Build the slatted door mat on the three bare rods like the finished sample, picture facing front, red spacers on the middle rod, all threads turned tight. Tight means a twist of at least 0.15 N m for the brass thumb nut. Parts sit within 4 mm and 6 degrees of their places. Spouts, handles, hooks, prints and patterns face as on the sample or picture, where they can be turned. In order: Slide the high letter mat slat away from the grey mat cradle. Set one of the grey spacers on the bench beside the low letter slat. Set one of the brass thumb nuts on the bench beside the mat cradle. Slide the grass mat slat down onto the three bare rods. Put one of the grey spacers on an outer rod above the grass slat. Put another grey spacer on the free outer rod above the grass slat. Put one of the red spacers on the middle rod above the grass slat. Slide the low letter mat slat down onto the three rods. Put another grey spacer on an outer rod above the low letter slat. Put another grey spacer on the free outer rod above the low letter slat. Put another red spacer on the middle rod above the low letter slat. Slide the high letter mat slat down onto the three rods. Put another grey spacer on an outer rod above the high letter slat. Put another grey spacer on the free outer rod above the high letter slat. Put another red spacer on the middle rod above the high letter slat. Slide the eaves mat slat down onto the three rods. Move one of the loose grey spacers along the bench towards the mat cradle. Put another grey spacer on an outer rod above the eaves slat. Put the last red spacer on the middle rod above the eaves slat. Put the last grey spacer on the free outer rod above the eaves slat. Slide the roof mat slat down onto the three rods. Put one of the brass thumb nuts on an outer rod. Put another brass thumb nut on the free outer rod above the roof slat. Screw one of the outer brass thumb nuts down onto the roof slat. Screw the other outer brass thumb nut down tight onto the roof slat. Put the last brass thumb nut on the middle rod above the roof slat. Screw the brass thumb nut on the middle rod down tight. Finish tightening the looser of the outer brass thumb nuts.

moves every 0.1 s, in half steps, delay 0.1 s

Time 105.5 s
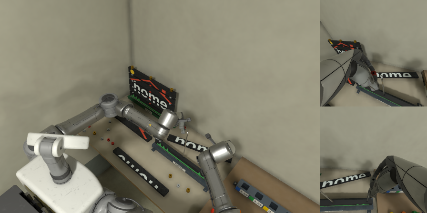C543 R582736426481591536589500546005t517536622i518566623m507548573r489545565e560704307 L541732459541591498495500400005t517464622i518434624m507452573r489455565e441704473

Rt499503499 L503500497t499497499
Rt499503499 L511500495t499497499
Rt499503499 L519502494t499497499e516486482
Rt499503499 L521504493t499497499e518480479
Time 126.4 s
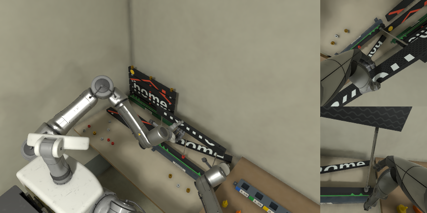C543 R584774422481591536589500546104t509490633i526612635m507613635r489544571e559720303 L537732464569499572500400500040t514480634i526424636m507423635r489423632e437669464

Lt498463488r500508498
Lt498463488
Lt498463488
R498496498 Lt498463488
R506488490 Lt498463488
R518478479 Lt498463488
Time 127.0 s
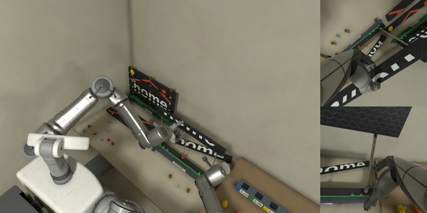C543 R584773422481591536589500546104t509490633i526612635m507613635r489544571e559719302 L537732464569499572500400500040t514480634i526424635m507423635r489423632e437669464

R533468466 Lt498463488
R542460458 Lt498463488
R545454455e488444476 Lt498463488
R542456458e488444482 Lt498463488
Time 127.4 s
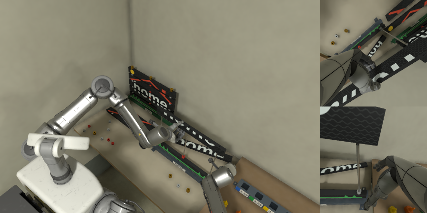C543 R592767415481591536589500546104t509490633i526612635m507613635r489544571e557708297 L537732464569499572500400500040t514480634i526424635m507423635r489423632e437669464

R532466468e491460488 Lt498463488
R519478477e494480493 Lt498463488
R509488488e500496498 Lt498463488
R501496496 Lt498463488m500511497
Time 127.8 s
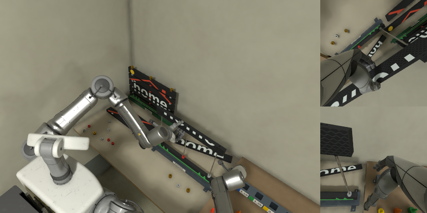C543 R598761409481591536589500546104t509490633i526612635m507613635r489544571e555702294 L537732464569499572500400500040t514480634i526424635m507423635r489423632e437669464

Lt497463488
Lt497463488
R494494501t501504501i500495501m500498500 Lt497463488
R487478507t501507501i500492501m500495500 Lt497463488
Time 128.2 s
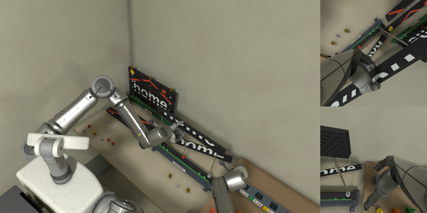C543 R599761409481591536589500546104t509491633i526611635m507612635r489544571e555702294 L537732464569499572500400500040t514480634i526424635m507423636r489423632e437669464

R480456513500498500500t501509501i500489501m500492500 Lt498463488
R470430523500496500500t502510500i500489500m500490500 Lt498463488
R464410531500494500500t502509500i500490500m500489500 Lt498463488
R459400534500494500500t501509500i500490500m500489500 Lt498463488
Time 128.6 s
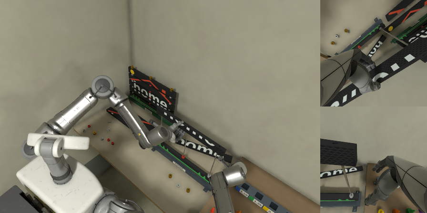C543 R594748413480591536588500548079t511503634i526597636m507601635r489544571e555699296 L537732464569499572500400500040t514480634i526424635m507423636r489423632e437669464

R457398537500492500500t501509500i500490500m500489500 Lt498463488
R457396537500492502500t502510500i500489500m500489500 Lt498463488
R457396537500492502500t502509500i500489500m500489500 Lt498463488
R457396537502494500500t501509500i500495500m500489500 Lt498463488
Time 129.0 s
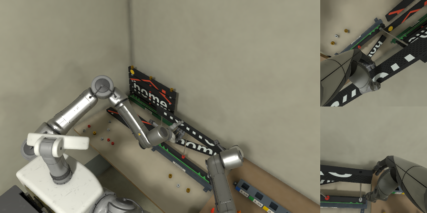C543 R586730420478591535585501552058t512513634i526585636m507588635r489544571e558697302 L537732464569499572500400500040t514480634i526424635m507423636r489423632e437669464

R457398537502494500500t501508500i500495500m500495500 Lt498463488
R452408542502492502500t500503500m500496500 Lt498463488
R448426549500488502500t501503500m500498500 Lt498463488
R438456559500486500500t500505499i500496499m500495499e519506574 Lt498463488
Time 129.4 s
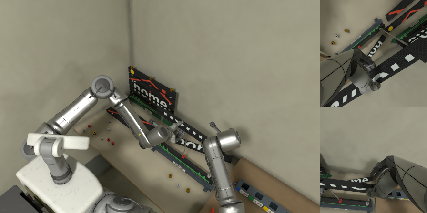C543 R577710428476590535582500557043t514521634i526579636m507580635r489544571e561697314 L537732464569499572500400500040t514480634i526424635m507423636r489423632e437669464

R428482570502486502500t500501500i500500499m500499500e517514574 Lt498463488
R421502578502484502500t500501500i500501500e515520576 Lt498463488
R420510580502482502500t500499500 Lt498463488
R423510575502482502500 Lt498463488
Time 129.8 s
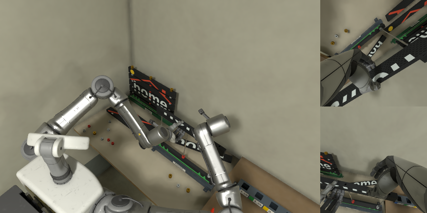C543 R562707443471590532576501566039t514523634i526578635m507578635r489544571e564699330 L537732464569499572500400500040t514480634i526424635m507423636r489423632e437668464

R427510568502484502500 Lt498463488
R444506552502490502500 Lt498463488
R462504533502494502500 Lt498463488
R481502515 Lt498463488
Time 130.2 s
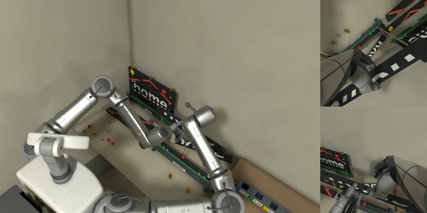C543 R550710456467590530569501572040t514523634i526579635m507579635r489544571e565703343 L537732464569499572500400500040t514480634i526424635m507423636r489423632e437668464

R492498502502498500500 Lt498463488
Lt498463488
Lt498463488
R496500501 Lt498463488
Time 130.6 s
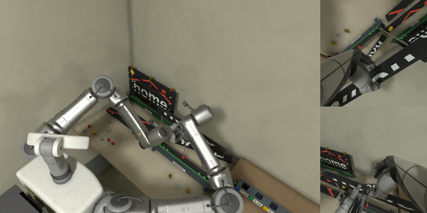C543 R548710457467589531568500573040t514523634i526579635m507579635r489544571e565703343 L537732464569499572500400500040t514480634i526424635m507423636r489423632e437668464

R496510501 L496500501t498463488
R496522499 L498502498t498463488
R497536497502500500500 L498504498t498463488
R497546497 L498506498t498463488
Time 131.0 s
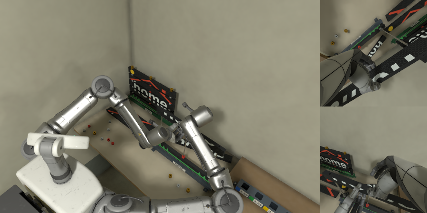C543 R548713457467589531568500573040t514523634i526579635m507579635r489544571e565705342 L537733464569499572500400500040t514480634i526424635m507423636r489423632e438669464

R498552498502500502500 L496508499t498463488
R496552501 L496508499t498463488
R496548499 L496508501t498463488
R496542499 L496508501t498463488
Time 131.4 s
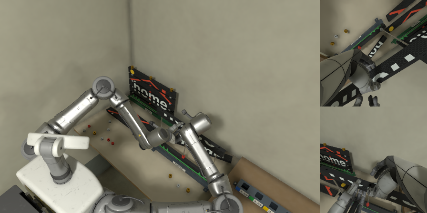C543 R548724457466589532568500573040t514523634i526579635m507579635r489544571e565712339 L537735464569499572500400500040t514480634i526424635m507423636r489423632e438671464

R498536498 L496506499t498463488
R496526499t500501500i500498500m500498500 Lt498463488
R496516499t501505500i500495500m500495500 Lt498463488
R496506499i500495500m500495500 Lt498463488
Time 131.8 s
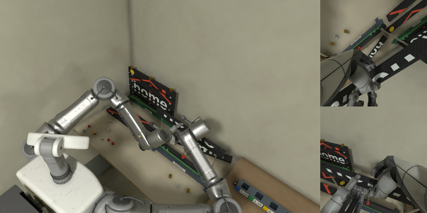C543 R548732457466589532568500573038t514523634i526578635m507578635r489544571e565715338 L537737464569499572500400500040t514480634i526424635m507423636r489423632e439671465

Ri500495500m500495500 Lt498463488
R496500499t500503500i500495500m500495500 Lt498463488
Rt500503500i500495500m500495500 L498498498t498463488
Rt500503500i500495500m500495500 Lt498463488
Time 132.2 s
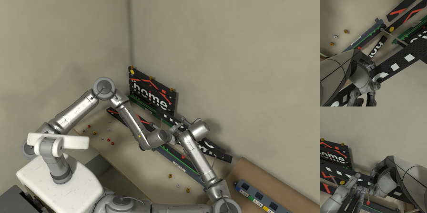C543 R548733457466589532568500573025t515529634i526570635m507570635r489544571e565715338 L537737464569499572500400500040t514480634i526424635m507423636r489423632e439671465

Rt501503500i500495500m500495500 Lt498463488
Rt501503500i500495500m500495500 Lt498463488
Rt501504501i500494500m500499500 Lt498463488
Ri500500499 L496496501t498463488
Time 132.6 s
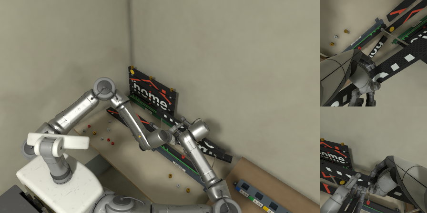C543 R548732457466589532568500573018t515532634i526566636m507566636r489544571e565715338 L537737464569499572500400500040t514480634i526424635m507423636r489423632e439672465

Rt500506498i499496498m500495498 Lt498463488
Rt502519493i498489496m499488495r500500498 Lt498463488
Rt503531486i497482493m499482491r500500497 L498498498500500500500t498481496i499510498m499506498r500504499
Rt504533485i497481493m499482491r500500497 Lt500499500i500500501m500500501r500500501
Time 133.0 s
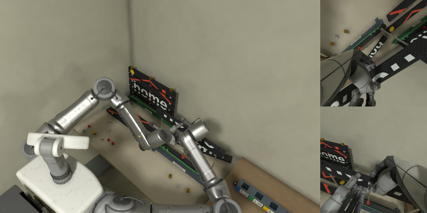C543 R548733457466589532568500573015t516534634i526565635m507565635r489544570e565715338 L537737464569499572500400500040t514480634i526424635m507423636r489423632e439671464

Rt504533485i496481493m499481491r500500497 Lt500501500i500499500m500499500r500499500
Rt503533486i496481493r500500497 Lr500499500
Rt504533485r500500497 Li500499499m500499499r500499499
Rt504534485r500501497 Lt500500499m500499500r500499500
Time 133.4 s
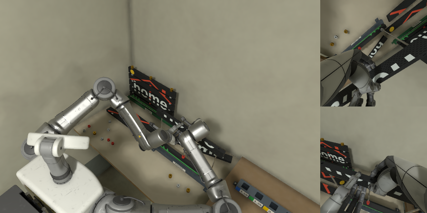C543 R548733457466589532568499573014t516534634i525564635m509564635r489544566e565716338 L537737464569500572500400500044t513482634i526422636m507421636r489421632e439671464

Rt504534485m496482491r500501497 Lt499504500i500495500m500495500r500495500
Rt504534485r500501497 Lt499506500i499491500m500492500r500492500
Rt504534485 Lt499506500i499490500m500491500r500491500
Rt504534485r500501498 Lt500503500i499494500
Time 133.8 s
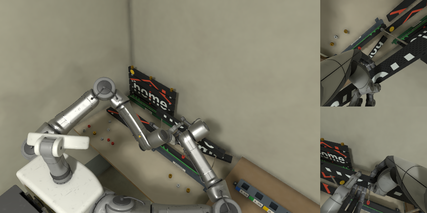C543 R548733457466589532568500573014t516534634i525564635m507564635r489545562e565716338 L537737464569499572500400500055t513486634i525415635m507415636r489415632e439671464

Rt504534485 Li500498500
Rt504534485r500502499 Lt500499500
Rt504534485 L490498494
Rt504534485 L482498486
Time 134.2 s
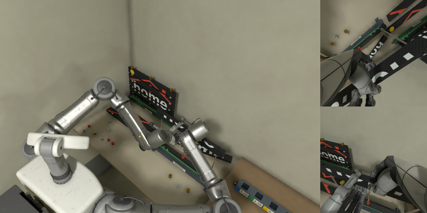C543 R548733457466589532568500574014t516534634i525564636m507564635r489547560e565716338 L537737464569500572500400500060t512487634i525411635m507411636r489411632e439671465

Rt504534485 L474496475
Rt503534485 L466496469m499500500
Rt503534485 L471498472
Rt503534485 L484498485
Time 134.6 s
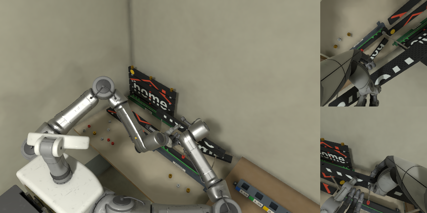C543 R548733457466589532568499574014t516534634i525564636m506564635r489547560e565716338 L531737458569499572500400499060t512487634i525411635m506411636r489411632e438670464

Rt503534485
Rt503534485
Rt503534485
R496502499t503534485 L491498498
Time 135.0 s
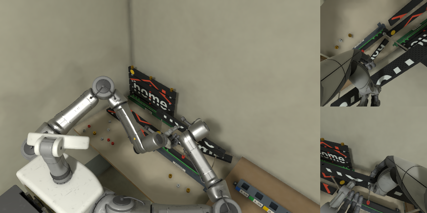C543 R548733457466589532568500574014t516534634i525564636m506564635r489547560e565716338 L532737458569500572500400500060t512487634i525411635m506411636r489411632e438670464

R496512499t503534485 L485498495
R496530499t503534485e500512498 L474498502
R498550498t503534485 L462496513
R498570498t503534485 L455496527
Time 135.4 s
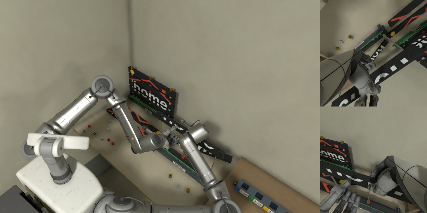C543 R548739457466589532568500573014t516534634i525564636m506564635r489547560e565718337 L527737459569500572500400500060t512487634i525411635m506411636r489411632e435669466

R496580501t503534485 L453498535
R498586500502500500500t503534485 L459500534e467494526
R498586498t502534485m499483492 L469498526
R497592497t502534485 L480498513
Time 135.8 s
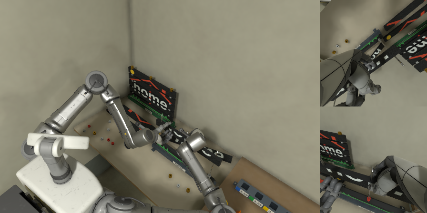C543 R548760457466588532568499574014t516534634i525564636m506564636r489547560e564729335 L519737466569499572500400500060t512487634i525411635m506411636r489411632e428667472

R498588498t502534485
R498586498t502534485 L496498501
R498580498t502534485m500483491
R496568499t502534485
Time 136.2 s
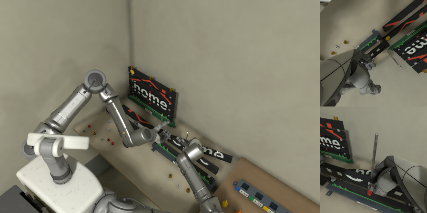C543 R548776457466588532568499574014t516534634i525564636m507564636r489547560e561740334 L518737466569500572500400500060t512487634i525411635m506411636r489411632e427667472

R498552498t502534485e490532500
R496534501t502534485e494518501
R498516500t502534485i497482493
R498506498t502534485
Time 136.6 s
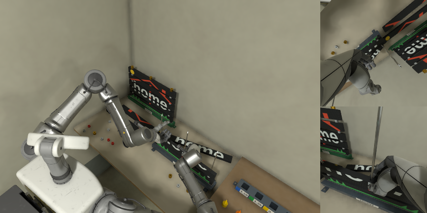C543 R548785458466588533568499574014t516534634i525564636m508564636r489547560e560745333 L518737466569499572500400500060t512487634i525411635m506411636r489411632e427667472

Rt502534485
R498498498500500502500t502534485
Rt502534485
Rt502534485
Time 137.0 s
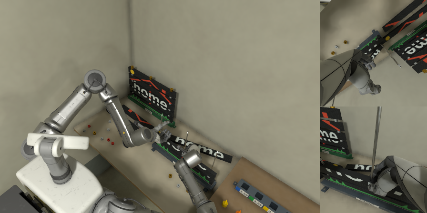C543 R548785458465588533568499573014t516534634i526564636m508564635r489547560e560745333 L518737466569499572500400500060t512487634i525411635m506411636r489411632e427667472

Rt502534485
Rt502534485
Rt502534485 Lt499503501i498495501m500508497r499503499
Rt502534485 Lt498511501i496487501m499528483r499520492
Rt502534485 Lt497518500i494484500m500538463r499538473
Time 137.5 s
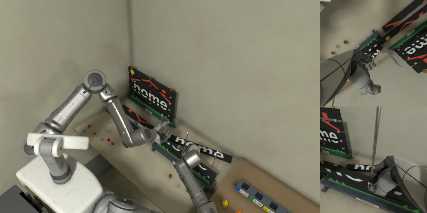C543 R548785458465588533568499573014t516534634i526564636m508564635r489547560e560745333 L518737466569499572500400500061t512491635i523405637m506423630r488418630e427667472

Rt502534485 Lt497519499i493486499m501529456r500540449
Rt502534485 Li495489498m502514464r501523451
Rt502534485 Lt499506499r500507471
Rt502534485i497483493 Lm500501492r501501493
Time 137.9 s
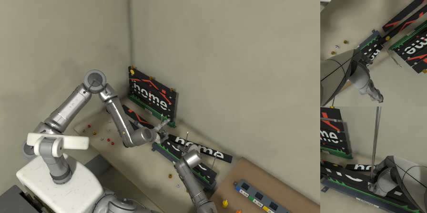C543 R548785458465588533568499573014t516534634i526564636m508564635r489547560e560745333 L518737466569499572500400500073t509510633i516389635m507453583r489457575e427667472

Rt502534485 Lr501500497
Rt501523492i498488496m498488495 L494500501498498500500t501495501i500503501
Rt500506499i499497499m499497499 L483508508492494502500t501491501i500506501
Rt500499500i500501500m500501500 L470516519484488504500t502489501i500509501r500500499
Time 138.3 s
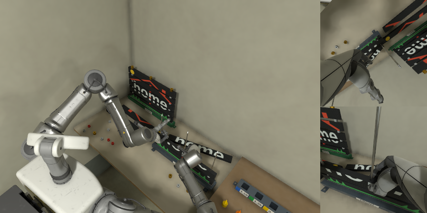C543 R549785457465588533568499573015t516533634i526564636m508564636r489547560e560745333 L517738467568502574500400502067t509505634i516392636m507453580r490457572e426667473

L453528529477480505500t502489500i500510500
R496498499i500501500m501501500 L443534538471474507500t502490499i500510499
R498496498t500500499 L438538541467472508500t502491495i500509496
R499492496t500497500i499504500m500503500 L434540544465470508500t502491493i500509493
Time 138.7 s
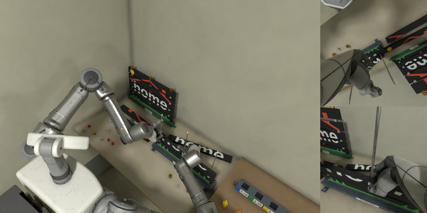C543 R548785457465588533568499573019t515532634i526566636m509566636r489547560e560745333 L506745474554520582503402522046t512491633i516406635m507453580r489457572e418670479

R503482493t499493500i499509499m500509499r500498504 L434540544465470508500t503491490i500509490
R506472490t499491500i500510499m499511499r500497507 L437538545465472510500t502490492i500510491
R511462487t499495500m499508500r500497507 L437538545465472510500t502490495i500510495
R513458485t500499500r500499506 L437540547465470508500t502492498i501510498e449516526
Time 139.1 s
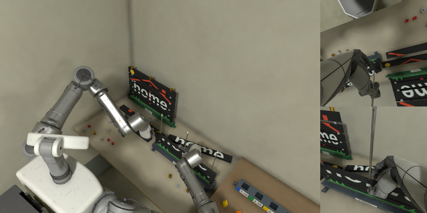C543 R550780456465588533568499573037t514524634i526576635m508577635r489544567e561742331 L492755484535544583502411546027t515479623i517419624m507453580r489457572e407673487

R511464487m499500500r500500504 L435542548465470508500i501505500
R504476491r500500503 L435540548465470508500i501505500
R501488496 L437540547465470508500t500497500
L437542549465470510500t500503501i500501500
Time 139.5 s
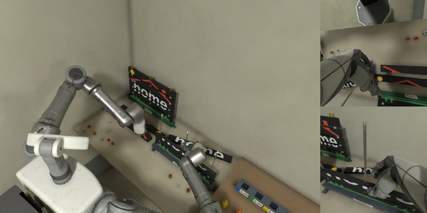C543 R552775454465588533568499573036t514524634i526577635m507577635r489544571e562738329 L478765493515565574494426567018t516474622i518427624m507453580r489457572e395677492

L435542550463472510500t499500500i500504499m500500499r500500499
L435540550465472508500t500499500i499500500m500500501r499500500
L435542550465470508500i500501500m500500501e463536517
L434544550465470510500t500495499i500504499m500500498r500499498e471540515
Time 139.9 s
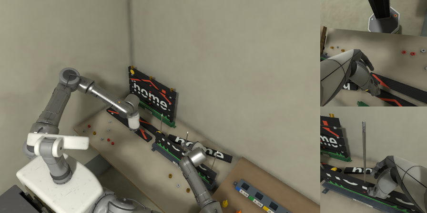C543 R552775454465588533568499573036t514525634i526577635m507577635r489544571e562737329 L465775503496583556483445581017t516474622i518427623m507453580r489457571e385684496

L435544550465472510500t500498500i500499500m500499500r501500500e474546514
L436544552467472510500m500500501e474550512
L436544552467470508500i500498501e482554512
L434544552465470510500e490560510
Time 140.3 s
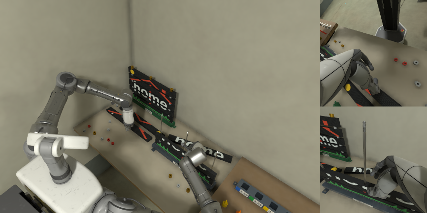C543 R552775454465588533568499573036t514525634i526577635m507577635r489544571e562737329 L449786514480594527466467588015t516472622i518427624m507453581r490457571e379694499

L434544552465472510500e495562507
L434546550465472510500e503564503
L434546550467472510500e513570503
L434546550467472510500e525578500
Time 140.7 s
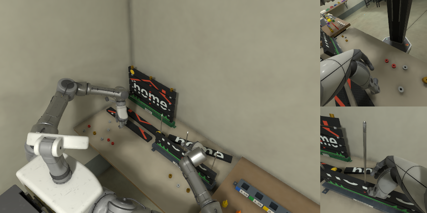C543 R552775454465588533568499573036t514525634i526577635m507577635r489544571e562738329 L437795523472596501451485586015t516472622i518427624m507453581r490457571e378707500

L437544549469472509500e538584495
L444540544473476508500e555582489
L460528530481484506500
L473518516489490505500
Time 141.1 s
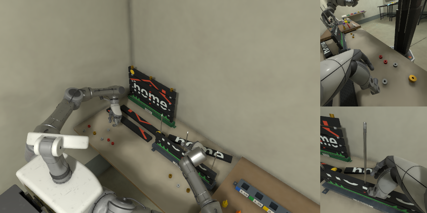C543 R552775454465588533568499573036t514525634i526577635m507577635r489544571e562737329 L425803531469592475437500578015t516472622i518427624m507453581r490457571e386722499

L487506505495494503500
hold
R498496498
L499496496502502500500
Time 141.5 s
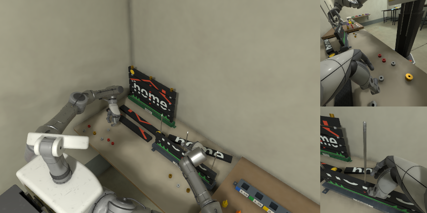C543 R552775454465588533568499574036t514525634i526577635m507577635r489544571e562737329 L424804532469591473435500576015t516472622i518427624m507453581r490457571e389725498

hold
hold
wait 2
R500498498 L499498494
R502500498
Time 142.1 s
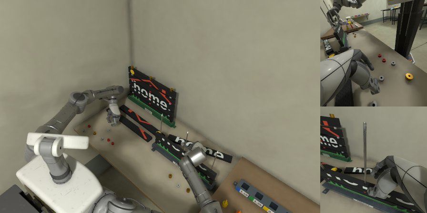C543 R552775454465588533568499574036t514525634i526577635m507577635r489544571e562737329 L424804532469591474436500577015t516472622i518427624m507453581r490457571e388725498

L499496494
hold
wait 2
Rt500498501i500503502m500498499
Rt498490502i498513503m499486491
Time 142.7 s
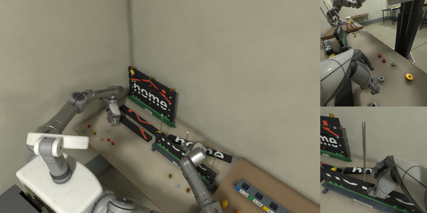C543 R552775454465588533568499574038t514523634i526579636m507575634r489544571e562737329 L424804532469591474436500577015t516472622i518427624m507453581r490457571e388724498

Rt496478502i496523502m498474473
Rt495471499i495528498m499476458
Rt496476497i494522496m499485461
Rm501496477
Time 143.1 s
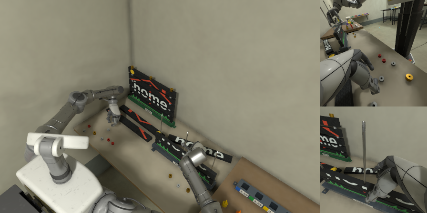C543 R552775454465588533568499574067t509495635i520608636m505548593r489544571e562737329 L424804532469591474436500577015t516472622i518427624m507453581r490457571e388724498

Ri496504499m501498491
Rm501500494
hold
hold
